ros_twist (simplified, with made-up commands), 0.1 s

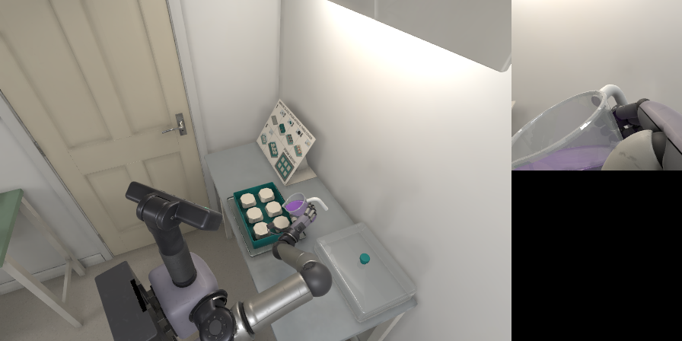R 580 80 164, 67 69 -27, 68 -42 60, 81, tips 14 -13 102, 17 82 105, 3 81 106, -10 80 102. Base. Camera 3 -447 1099, 41 61 -68, 81 -58 -3

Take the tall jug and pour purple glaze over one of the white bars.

twist: {linear: {x: 0.000, y: 0.000, z: 0.000}, angular: {x: 0.00, y: 0.00, z: 0.00}}
gripper: {position: 0.067}
thumb: {thumb_x: 0.000, thumb_y: 0.000, thumb_z: 0.000}
index: {index_x: 0.000, index_y: 0.000, index_z: 0.000}
middle: {middle_x: 0.000, middle_y: 0.000, middle_z: 0.000}
ring: {ring_x: 0.000, ring_y: 0.000, ring_z: 0.000}
cmd_vel: {linear: {x: 0.000, y: 0.000}, angular: {z: 0.00}}
